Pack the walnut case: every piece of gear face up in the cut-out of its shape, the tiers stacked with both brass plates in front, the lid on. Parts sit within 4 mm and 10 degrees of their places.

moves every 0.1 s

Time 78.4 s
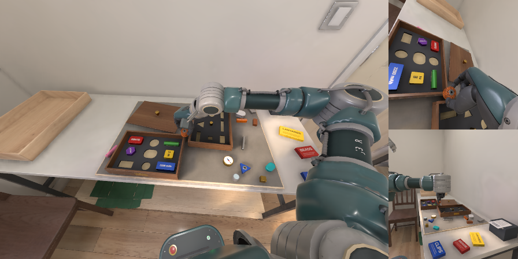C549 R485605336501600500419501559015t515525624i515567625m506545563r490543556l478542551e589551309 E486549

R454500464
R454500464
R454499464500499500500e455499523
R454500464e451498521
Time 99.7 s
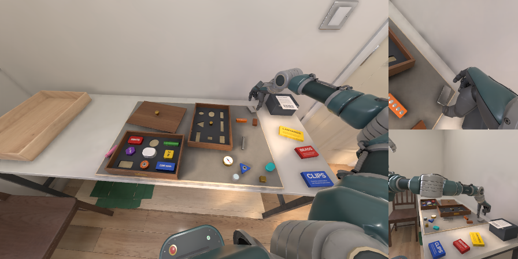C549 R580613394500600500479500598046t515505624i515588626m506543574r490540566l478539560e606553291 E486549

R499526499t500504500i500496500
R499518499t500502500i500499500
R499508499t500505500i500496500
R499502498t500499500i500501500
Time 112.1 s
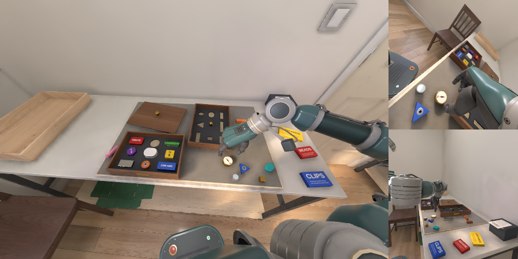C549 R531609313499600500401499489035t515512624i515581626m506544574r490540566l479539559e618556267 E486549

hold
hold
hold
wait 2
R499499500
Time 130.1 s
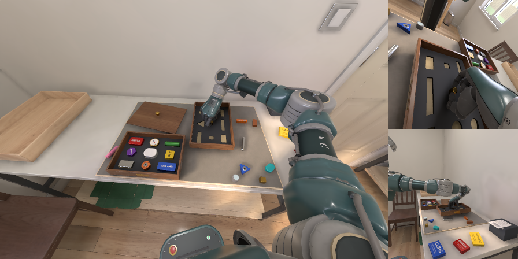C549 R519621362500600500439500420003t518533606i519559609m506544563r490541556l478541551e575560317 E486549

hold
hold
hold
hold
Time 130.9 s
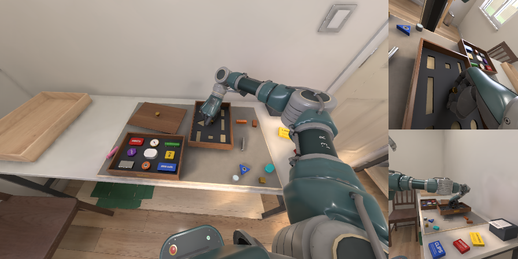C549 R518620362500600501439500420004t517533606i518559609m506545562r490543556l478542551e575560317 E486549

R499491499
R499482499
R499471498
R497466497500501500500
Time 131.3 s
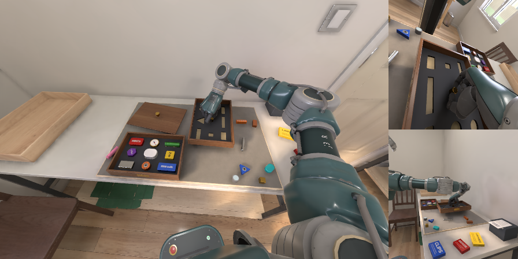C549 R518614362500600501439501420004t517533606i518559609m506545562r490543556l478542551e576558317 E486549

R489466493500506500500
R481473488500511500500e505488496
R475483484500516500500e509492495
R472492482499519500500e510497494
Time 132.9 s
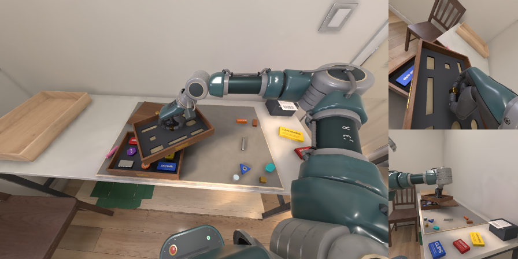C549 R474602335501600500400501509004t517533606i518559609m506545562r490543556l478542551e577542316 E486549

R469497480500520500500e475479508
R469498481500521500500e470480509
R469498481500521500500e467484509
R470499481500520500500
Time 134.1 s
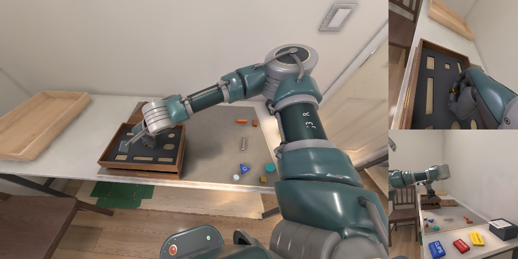C549 R452608321501600500418501557004t517533607i518559609m506545562r490543556l478542551e551537324 E486549

R499498499
hold
hold
hold
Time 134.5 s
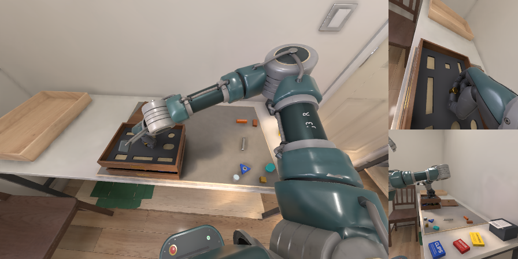C549 R452608321501600500418501557004t517533607i518559609m506545562r490543556l478542551e551537324 E486549

hold
R500502498499500501500
R501505497498500502500
R502507496t502515492i504483488
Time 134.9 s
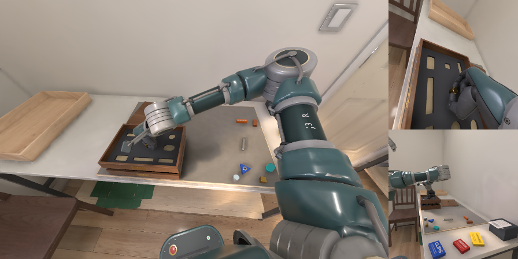C549 R453610321499600498418500557004t517533607i518559609m506545562r490543556l478542551e552538324 E486549

R501507497499500501500
R499506499e501504501
R498505500e499503501
R497502502e496499500
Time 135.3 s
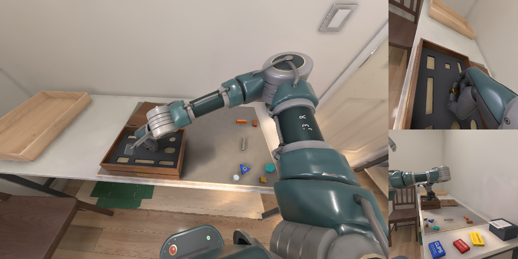C549 R452613321498600497418500557004t517533607i518559609m506545562r490543556l478542551e552541324 E486549

R497500502
R497499502
R497500501501500501500
R498502500502500501500
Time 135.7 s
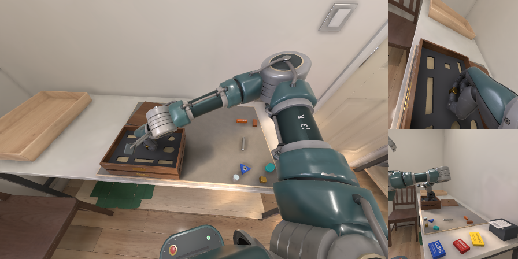C549 R451614322498600498418499557004t517533607i518558609m506545562r490543556l478542551e551540324 E486549

R499503500503500501500
R500502499
hold
hold
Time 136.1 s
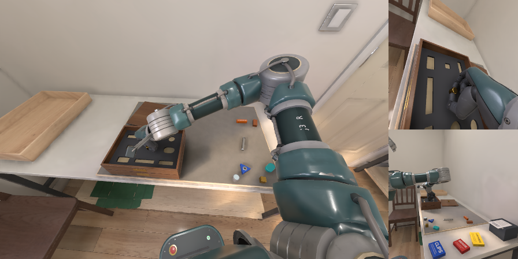C549 R451615322497600500418497557004t517533607i518558609m506545562r490543556l478542551e552542325 E486549

hold
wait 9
R500500498t501509496i502490494
Rt500501500i500499500
Rt500499500i500501500
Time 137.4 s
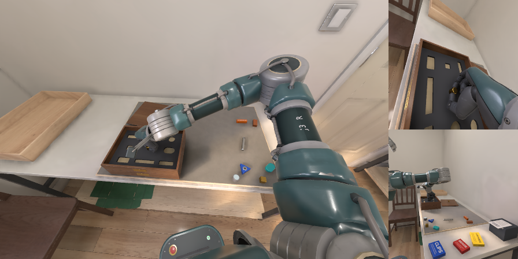C549 R452615322497600500418497557005t517533607i518559609m506545562r490543556l478542551e552542325 E486549

R499500499t500498500i500502500
Rt500497500i500502499
Rt500497501i500502500
Rt500492500i499508499m500499504r500499502l500499502
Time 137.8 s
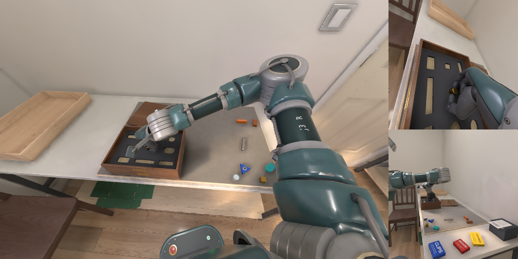C549 R451615322497600500418497557009t517529608i518562609m506545562r490543556l478542551e551542325 E486549

Rt500495500m500499506r500498506l500499503
Rt500498499r500499504l501497504
Rt500501499m500500506r500497504l501499505
Rm500500506r500498504
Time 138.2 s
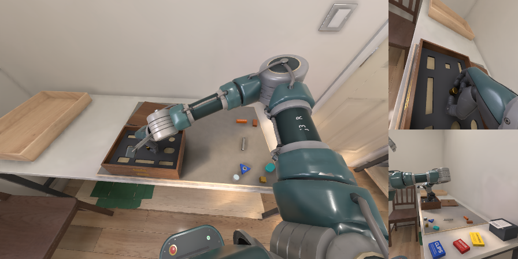C549 R451615322497600500418497557016t517526607i517569608m506544570r490540561l479539556e551542325 E486549

Rm500499505l500500503
hold
Rm500500501r500500502l500500502
hold
R500497499i500499500r500501501
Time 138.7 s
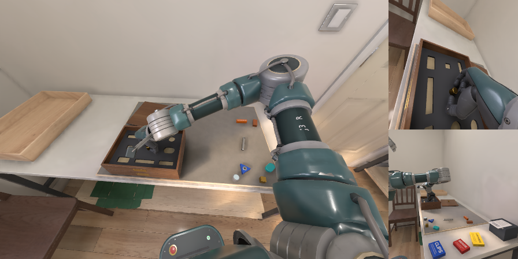C549 R451615322497600500418498557015t517526606i517569608m506544574r490539565l478539559e551542325 E486549

R500494499r500501501
R499488499
R499481499
R494475499
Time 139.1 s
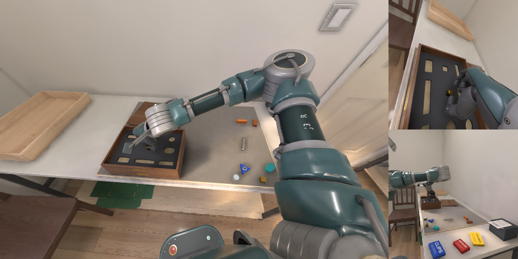C549 R451609322497600500418497557015t517526606i517568608m506544574r490540566l478539560e552539324 E486549

R485472499500500499500
R480475499500500498500e480480498
R482483499500500498500
R488491499
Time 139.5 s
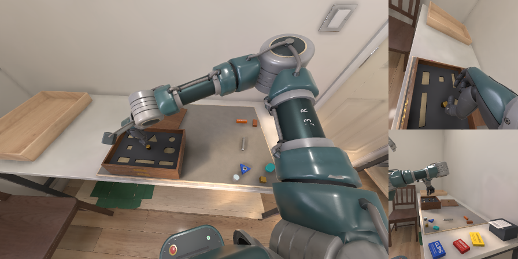C549 R445601322499600500418500557015t517526606i517568608m506544574r490540566l478539560e546532323 E486549

R495496500500500499500
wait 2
R499500498
Rt500500501i500501501
Rt500495508i498508509
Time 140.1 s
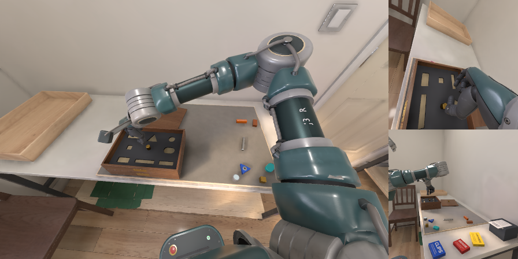C549 R444600322500600500418500557015t517526606i517568608m506544574r490540566l478539560e545531323 E486549

Rt501482516i497521516
Rt499470516i498528515
Rt499469509i500528506
Rt498479501
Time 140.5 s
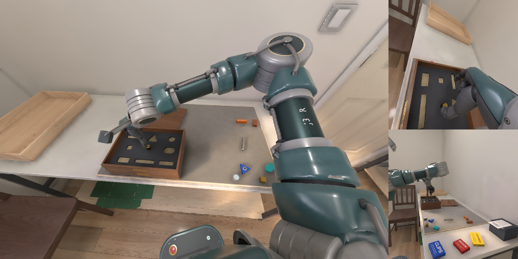C549 R444600322500600500418500557058t517498625i514598626m506544574r490540566l478539560e545532323 E486549

Rt498491498i501507498
Rt499496499
hold
Rt500499500i500501500
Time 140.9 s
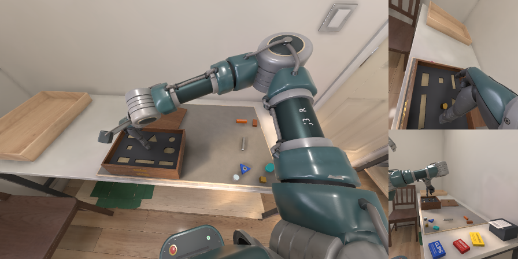C549 R444600322500600500418500557072t515487623i515605624m506544574r490540566l478539560e545532323 E486549

hold
hold
hold
R498494499
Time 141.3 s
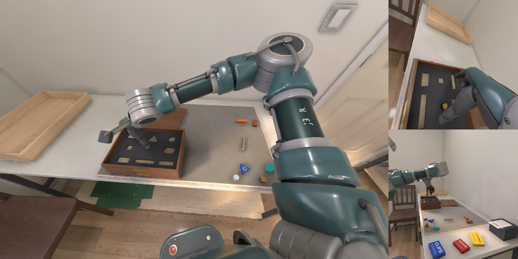C549 R444600322500600500418500557072t515488623i515606624m506544574r490540566l478539560e545532323 E486549

R494488499500499499500t500503501i500497501
R479487500498497497500t500508502i500492502
R463490501497495495500t500511501i500489501
R450494502496494493500t500511501i500488501e446498497
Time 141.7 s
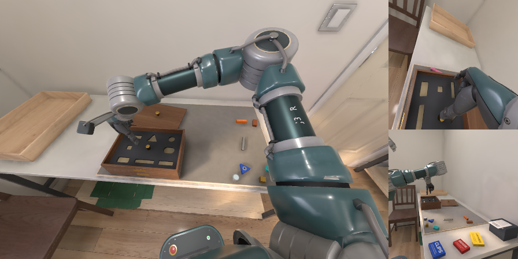C549 R433595323505600497415506552058t516497625i515596626m506544574r490540566l478539560e536530323 E486549

R445498502496493491500t500510500i500489500
R444504502496492491500t499510500i500488500
R448511502496493493500t500510500i500489500
R461523502497495495500t500510500i500489500e455539494
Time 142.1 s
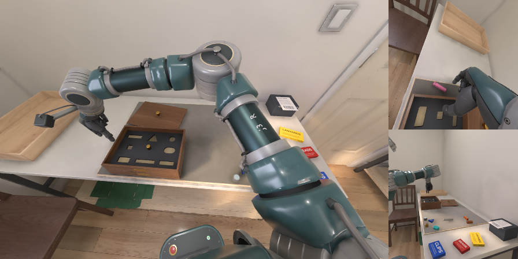C549 R412598324518598492412520542039t515509625i515582626m506544574r490540566l478539560e511534320 E486549

R475532501498497497500t500509500i500488500e469546497
R489530501499498498500t500509500i500488500e486540499
R497520500t500509500i500492500e497530501
R501509499t500509500i500494500
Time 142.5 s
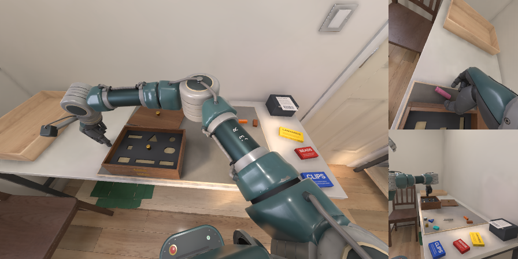C549 R407609324521597490411523540022t515520625i515569626m506544574r490540566l478539560e502551319 E486549

Rt500503500i500498500
Rt500507498i501489498m500500499r500500499l501500499
Rt500502500i500498500m500500501r499500500l501500500
Rt500504499i500497499m500500501r499500500
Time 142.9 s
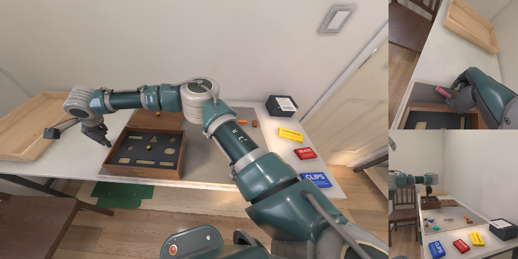C549 R407610324521597491411523540013t515525624i516563625m506544574r490540566l479539559e503552319 E486549

Rt501512497i501491497m500500498r500500498l500500499
R501499500t499500500i500501500m499500500r501500500l500499500
Rt500505499i500496499m500500499r500500499l500500499
Rt499496502i498508502m500500501r500500501l500500501
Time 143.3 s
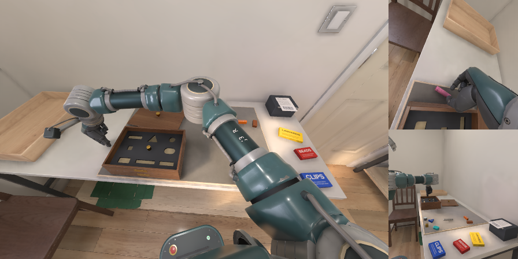C549 R408610324521597491411523540006t515530623i516560624m506544574r490540565l479539559e503552319 E486549

Ri499505501
Rm500500501
hold
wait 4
R500506499500501500500t500497500i500503500
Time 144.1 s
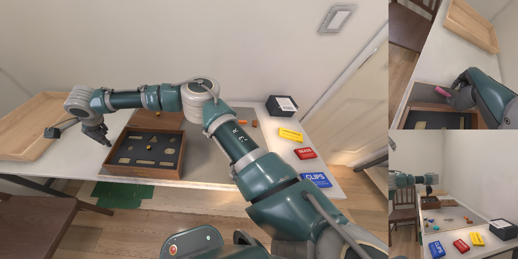C549 R408610324521597491411523540011t515528625i515565625m506544575r490540566l478539560e503552319 E486549

R500514499
R501524499500502500500
R501530499e501529499
R501527499e501527499
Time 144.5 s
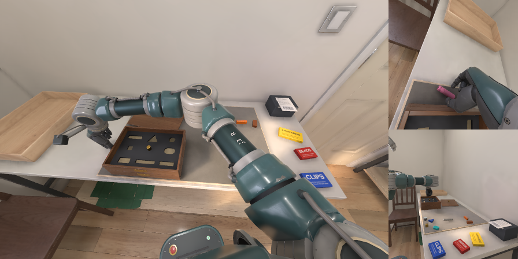C549 R408619324520597490412523542015t515525625i515568625m506544575r490540566l478539560e503559319 E486549

R501519499
R500509499
hold
hold
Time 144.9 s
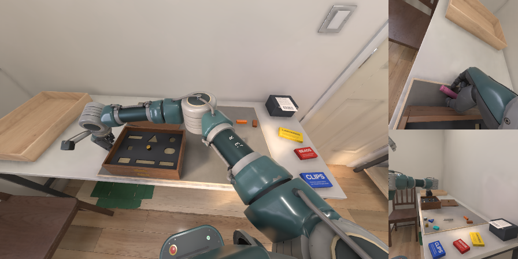C549 R408624324520597490412522542015t515525625i515567625m506544575r490540566l478539560e503563319 E486549

Rt500504500i499499501
Rt501507500i500497501
Rt500507500i500496500
Rt500506500i501494500
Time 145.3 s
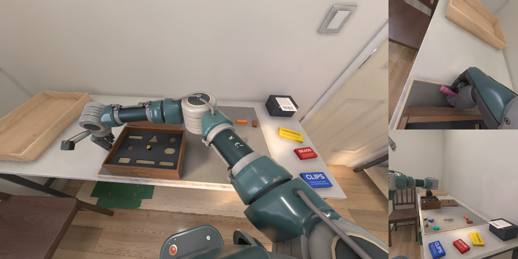C549 R407624324520598490412522542007t515532625i515564626m506544574r490540566l478539560e503563319 E486549

Rt500505500i501494500
Rt500505500i500495500
Rt500501499i500498499
R501501499t501507497i501493497m500500499r500500499l500500499
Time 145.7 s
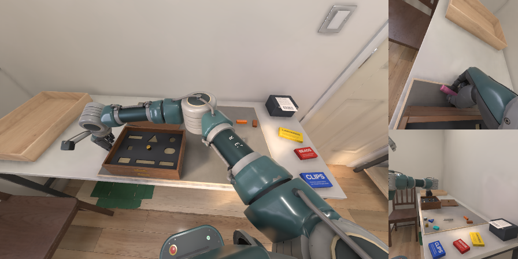C549 R408624324520597490412522542003t515534625i515561626m506544574r490540566l478539560e503563319 E486549

Rt501514495i502487495m500500497r500500497l501500497
Rt502518494i503484494
Rm500500497r500500497
Rm500500497r500500497l501500498
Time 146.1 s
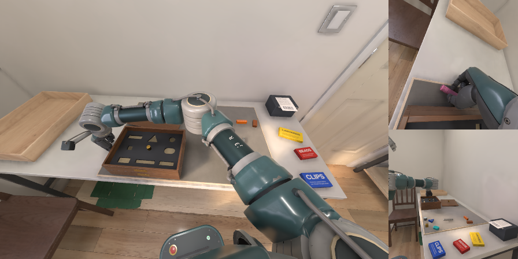C549 R408624324520597490412523542001t515535624i516560625m506544572r490540563l479539557e503563319 E486549

Ri502484494m500500497l501500498
Rm500500497r500500497l500500498
Rm500500497r500500497l500500498
R500499499
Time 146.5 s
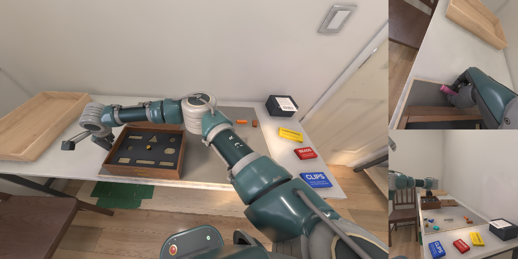C549 R408624324520597490412523542001t515535624i516559625m506544568r490540560l479539554e503563319 E486549

R500494499m500500497r500501498l500501498
R500486499
R500473499m500500497l500501498
R500462499500499501500m500500497r500501499
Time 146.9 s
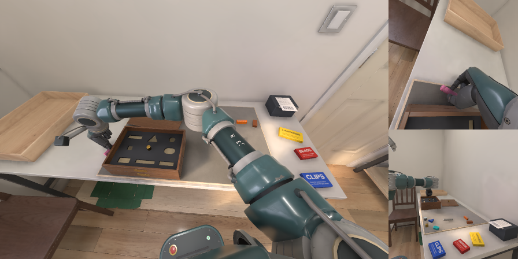C549 R408616324520597490412522542001t515535624i516559625m507544564r490541558l478541552e503560319 E486549

R503461500500494502500
R506468502500488502500e509487505
R508479503499485502500m500501500r499501499l500501499e511493505
R507486502499484503500
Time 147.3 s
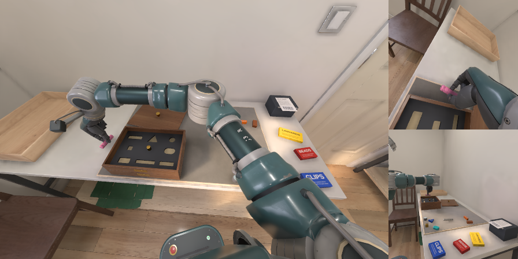C549 R410605325519598493405520526002t515535624i516559625m507545563r490542557l478541551e507555321 E486549

R507492502499484503500
R507495502500483502500r500502499
R507496503500483502500
R507497502500484502500
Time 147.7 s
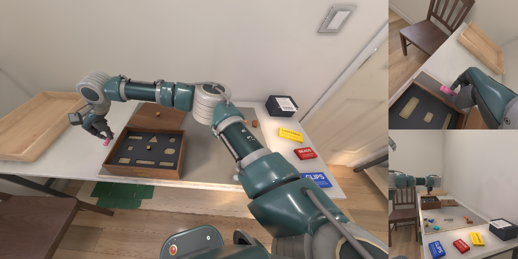C549 R413602327516599497401516502002t515535624i516559625m507545563r490543556l478542551e510557322 E486549

R508498502500484502500
R508498502500484502500
R507498502500484502500
R507499502500483501500
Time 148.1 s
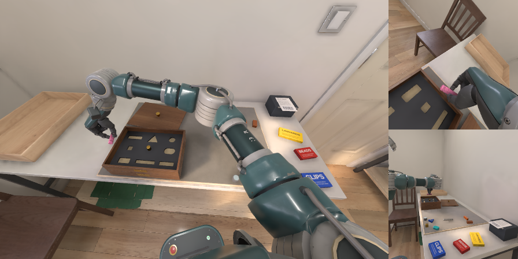C549 R415602328514599500403514482002t515535624i516559625m507545563r490543556l478542551e512560323 E486549

R507500502500483501500
R507500502501484501500
R507499502501484501500e498499500
R508499502501483500500
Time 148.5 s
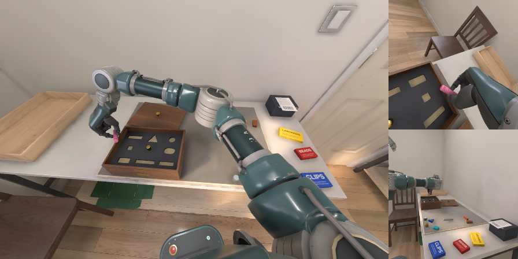C549 R419601330511599505411512456002t515535624i516559625m507545563r490543556l478542551e512560323 E486549

R507499502501483500500
R507500502501484500500
R507500502501484500500
R507500502501483500500
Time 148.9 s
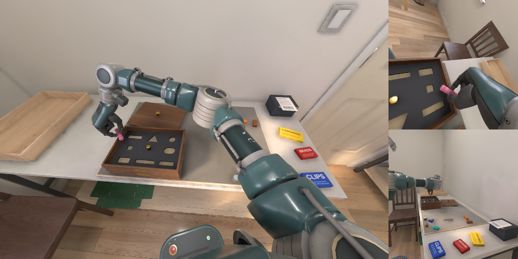C549 R421601331510599508422513439002t515535624i516559625m507545563r490543556l478542551e511561322 E486549

R507499502501483500500e494493498
R507500502501484500500e495487499
R507499502502484500500e495486499
R508500502502484499500e494490498
